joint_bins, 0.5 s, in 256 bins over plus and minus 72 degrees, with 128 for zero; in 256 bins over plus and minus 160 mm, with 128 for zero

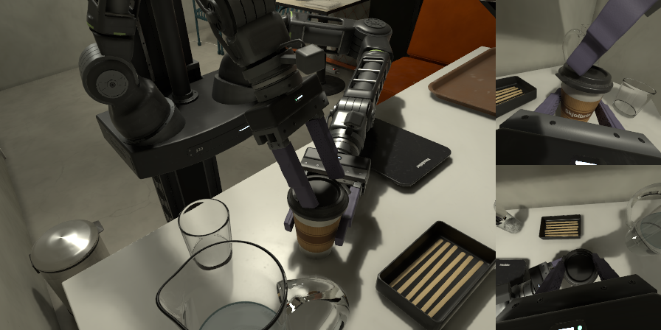R joints 103 -40 104 106 33 39 155, 578 -85 140, 45 10 -89, 21 -98 0, 63. L joints -129 -83 -111 113 78 -9 2, 577 -96 53, 44 -87 -24, -89 -45 0, 69. Torso joints 532. Camera 830 -374 472, -66 44 -61, 61 79 -9

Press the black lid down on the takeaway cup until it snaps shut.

124 129 124 127 126 131 130 239 128 128 128 128 128 128 128 253 128
